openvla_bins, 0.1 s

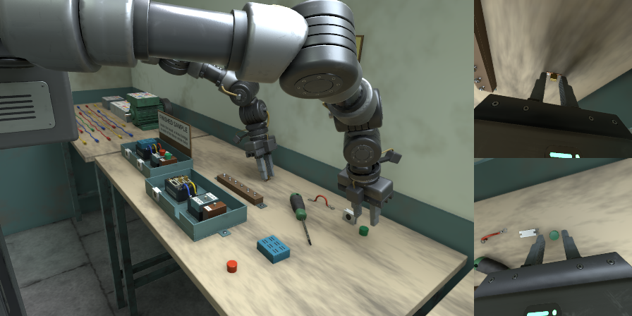R 309 139 760, 26 80 53, 59 31 -75, 34. L 101 54 1050, 23 96 13, 67 -26 69, 26. Camera 1272, 2 -93 -36

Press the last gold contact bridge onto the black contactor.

128 128 128 128 128 128 79 128 128 128 128 128 128 0
